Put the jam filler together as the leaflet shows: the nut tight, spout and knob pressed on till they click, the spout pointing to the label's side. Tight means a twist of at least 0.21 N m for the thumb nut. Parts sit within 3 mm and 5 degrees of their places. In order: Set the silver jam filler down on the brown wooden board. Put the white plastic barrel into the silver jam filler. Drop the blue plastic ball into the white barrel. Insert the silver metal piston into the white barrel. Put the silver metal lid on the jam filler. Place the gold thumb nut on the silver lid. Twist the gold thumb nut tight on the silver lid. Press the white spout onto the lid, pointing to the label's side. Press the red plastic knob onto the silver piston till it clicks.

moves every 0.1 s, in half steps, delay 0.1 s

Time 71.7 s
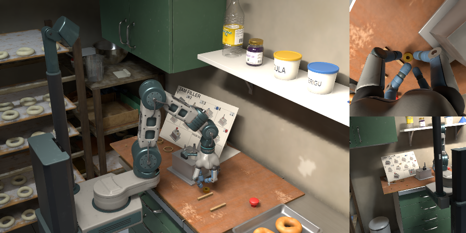C526 R533765631500600500582500557046t500468657i532500657m500532658r502500642e477656619

Rr510500490
Rr509500490
R500506500r508500489
R500518500r508500489
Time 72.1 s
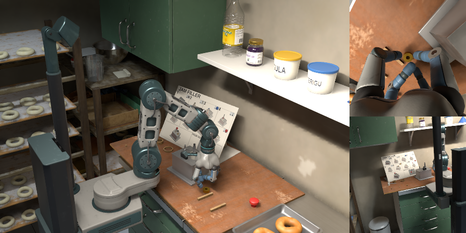C526 R533765631500600500582500557046t500468657i532500657m500532658r514500630e477656619

R500528500r506500490
R500530500498502500500r504500491
R500528500r502500493
R500522502500500500500r501500494
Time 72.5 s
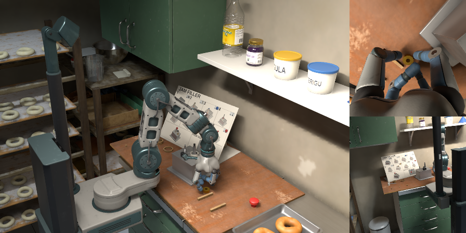C526 R533770631500600500582500557046t500468657i532500657m500532658r521500618e480657619

R500516500r501500494
Rr501500495
hold
hold
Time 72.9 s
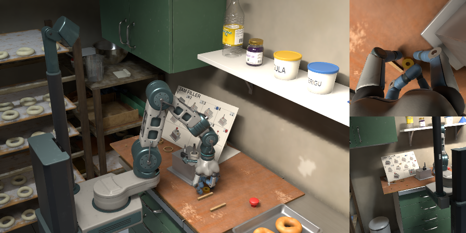C526 R533774631500600500582500557046t500468657i532500657m500532658r523500611e483657620

Rt500510500m500493500
hold
Rm500493500
Rt500503500m500494500
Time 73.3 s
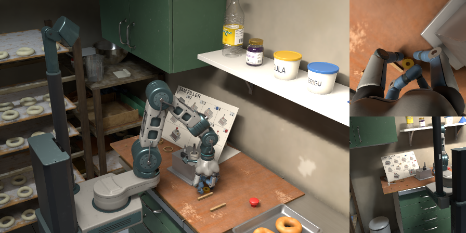C526 R533773631500600500582500557034t500475657i532500657m500528658r523500610e483657620

Rt500502500
Rt500503500m500494499
Rt500504500m500492498
Rt500504500m500490496
Rt500505499m500488495
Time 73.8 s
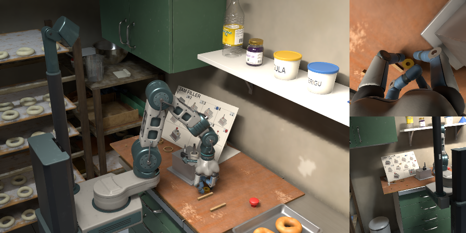C526 R533773631500600500582500557028t500477658i532500657m500524659r523500610e483657620

Rt500505498
Rt500505496m500488495
hold
hold
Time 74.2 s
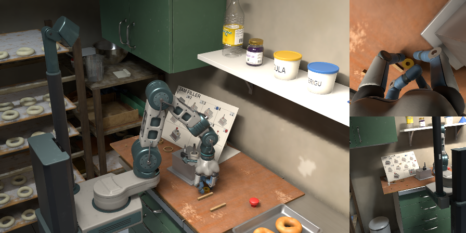C526 R533773631500600500582500557027t500477658i532500657m500523658r523500610e483657620

R500482500
R500460500500502500500
R495436503500506500500
R488420509500512500500
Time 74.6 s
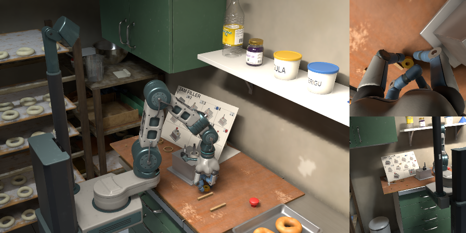C526 R533768631500600500583500556027t500477657i532500657m500522658r523500610e477656619

R477404521500516500500
R463396535500516502500
R454396549500516502500
R449400560500518502500
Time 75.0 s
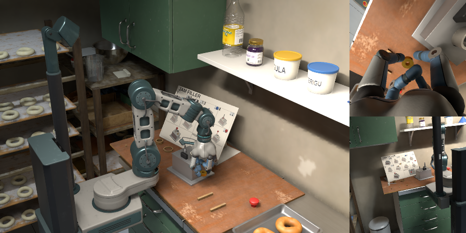C526 R528751635501600500588500548027t500477657i532500657m500522658r523500610e464656618

R450410575500516502500
R454422586500514502500
R460446595500510502500
R465468599
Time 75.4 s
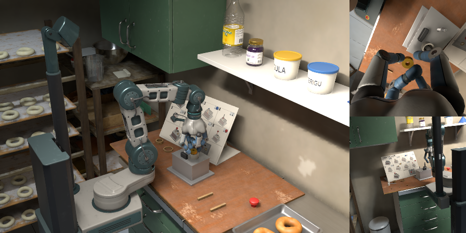C526 R518732649500600500593500537027t500477657i532500657m500522658r523500610e453656620

R472492594500502500500
R478512585502502500500
R486528571502502500500
R490536553
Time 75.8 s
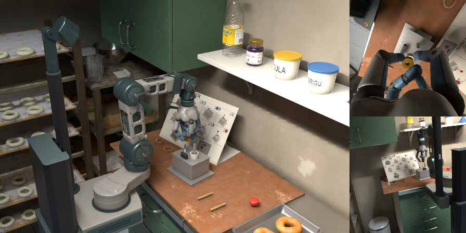C526 R512729669500600499594500535027t500477657i532500657m500522658r523500610e454656627

R494540534502502500500
R496538518
R499524506
hold
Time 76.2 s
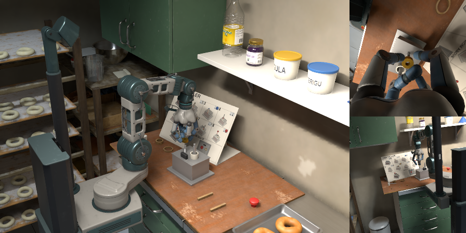C526 R511737677500600499594501533027t500477657i532500657m500522658r523500610e457655632

hold
hold
hold
R502502500
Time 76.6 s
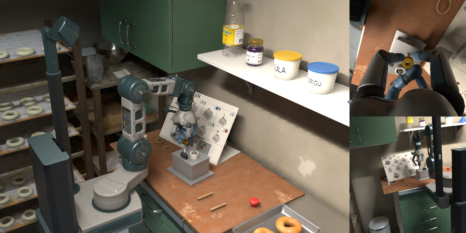C526 R511738677500600500594500533027t500477657i532500657m500522658r523500610e457655632

R502506500500502500500
R502510499
R500510498
R500510498
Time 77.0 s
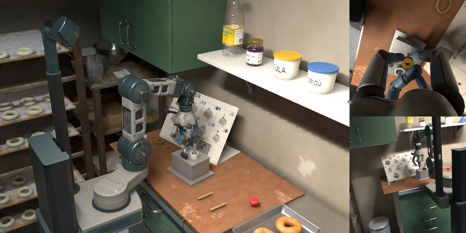C526 R511739677500600500595500532027t500477657i532500657m500522658r523500610e458655632

R500510500
R500510500
R500510500
R500510500
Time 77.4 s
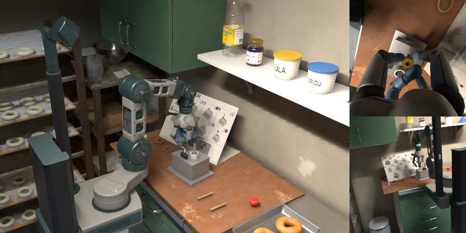C526 R511742677500600500595500533027t500477657i532500657m500522658r523500610e458656632

R500512500
R500512500
R500510500
R500508500
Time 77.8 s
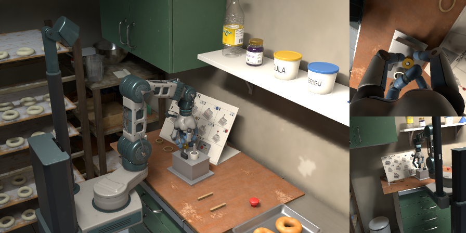C526 R511744677500600500595500533027t500477657i532500657m500522658r523500610e459656633

R500510500
R500510500
R500510500
R500510500
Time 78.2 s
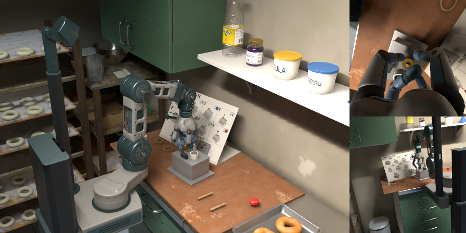C526 R511746677500600500595500533027t500477657i532500657m500522658r523500610e459656633

R500510500
R500508500
hold
hold
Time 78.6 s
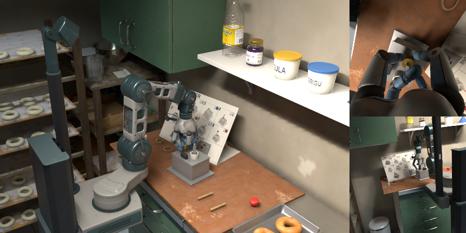C526 R511748677500600500595500532027t500476657i532500657m500522658r523500610e460656634

R500502500t500489500m500506499
Rt500491498
Rt500492497
Rt500495500m500508500
Rt500499502m500506501
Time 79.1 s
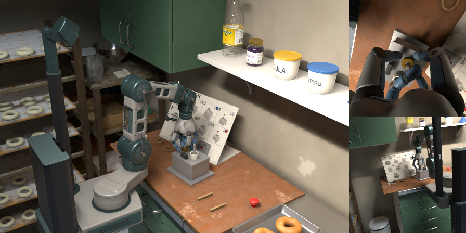C526 R511748677500600500595500533040t500468655i532500657m500527657r523500610e460656634

hold
Rt500502501
hold
hold
R500476500500504500500
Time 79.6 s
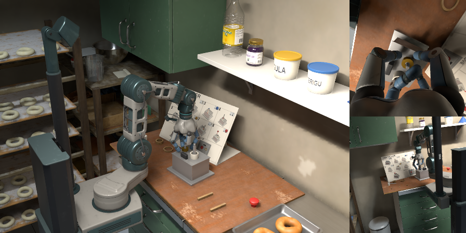C526 R511748677500600500595500533046t500467657i532500657m500532658r523500610e460656634

R500456500500510500500
R500462500500520500500
R500480500500528500500
R500490500500528500500
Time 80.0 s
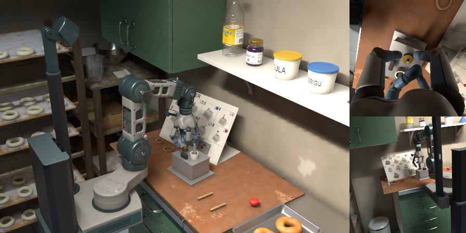C526 R511742677500600500597500525046t500467657i532500657m500533658r523500610e458656633

R498490500500526500500
R498490500500522500500
R500492500500518500500
R502496500500510500500e494500509
